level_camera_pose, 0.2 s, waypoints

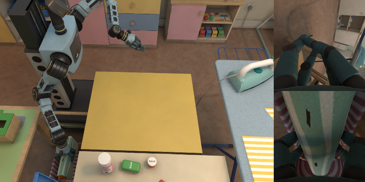R -457 1386 463, 0 97 -26, 100 0 -2, 52, tips 19 -33 130, 19 36 131, -19 37 131, -19 -36 131. L 35 1035 1125, 82 57 -4, 57 -82 -2, 0, tips 19 -22 123, 19 -31 139, -19 -10 140, -19 10 140. Base. Camera 1795, 0 81 58, 100 0 0
R386846366500597474600500498052t500500500i500500500m500500500r500500500 L509759531582557496557418498000t500500500i500500500m500500500r500500500 B500500500

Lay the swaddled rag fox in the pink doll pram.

R386847365499597474600500498037t500518497i500471492m500470492r500527494 Lt500495496i500512500
